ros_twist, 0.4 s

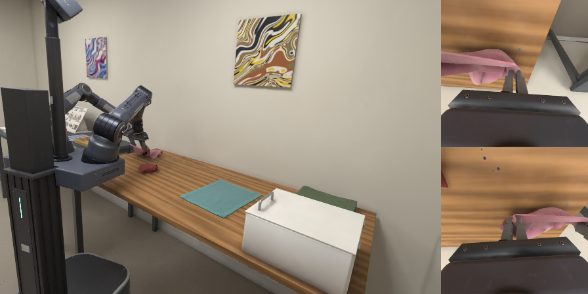R 620 2 100, 33 -8 -94, 24 97 0, 7. L 699 153 101, 40 -14 -91, 32 95 -1, 5. Base. Camera -842 -1018 550, 93 28 -23, 30 -95 8

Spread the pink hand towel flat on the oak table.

right_twist: {linear: {x: 0.002, y: 0.000, z: 0.002}, angular: {x: 0.00, y: 0.00, z: 0.00}}
right_gripper: {position: 0.005}
left_twist: {linear: {x: 0.000, y: 0.000, z: 0.000}, angular: {x: 0.00, y: 0.00, z: 0.00}}
left_gripper: {position: 0.005}
cmd_vel: {linear: {x: 0.000, y: 0.000}, angular: {z: 0.000}}
